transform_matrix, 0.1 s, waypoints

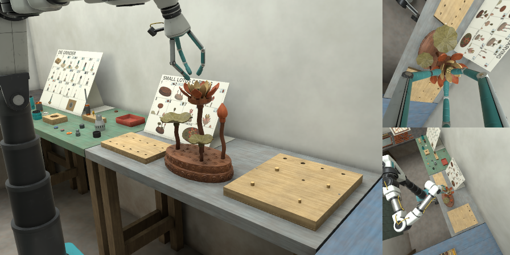R 479 -346 356, 37 3 -93, 92 9 37, 30, tips 0 -22 200, 19 10 199, -18 11 199. Base. Camera -303 -1208 543, 63 71 -31, 74 -68 -4
matrix: -0.100 0.923 0.372 0.479 0.995 0.095 0.032 -0.346 -0.005 0.373 -0.928 0.356; gripper: 0.030; thumb: 0.000 -0.022 0.200; index: 0.019 0.010 0.199; middle: -0.018 0.011 0.199
base: 0.000 0.000 0.000

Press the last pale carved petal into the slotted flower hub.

matrix: -0.101 0.978 0.182 0.509 0.995 0.101 0.008 -0.362 -0.010 0.181 -0.983 0.405; gripper: 0.082; thumb: 0.000 -0.050 0.200; index: 0.043 0.025 0.199; middle: -0.043 0.025 0.199
